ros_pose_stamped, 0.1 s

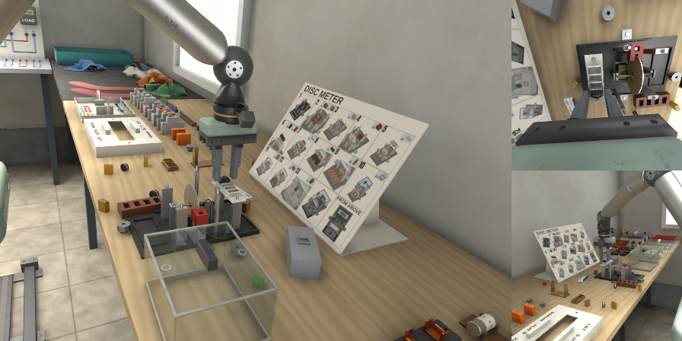R 555 -185 103, 0 0 -100, -100 0 0, 29. Base. Camera 229 -834 414, 49 79 -38, 87 -49 10
pose: {position: {x: 0.5548, y: -0.1854, z: 0.1029}, orientation: {x: -0.708, y: 0.706, z: 0.001, w: 0.001}}
gripper: {position: 0.0294}
base: {forward: 0.0000, left: 0.0000, turn_left: 0.000}

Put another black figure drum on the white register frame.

pose: {position: {x: 0.5522, y: -0.1823, z: 0.1236}, orientation: {x: -0.727, y: 0.687, z: 0.000, w: 0.001}}
base: {forward: 0.0000, left: -0.0001, turn_left: 0.000}
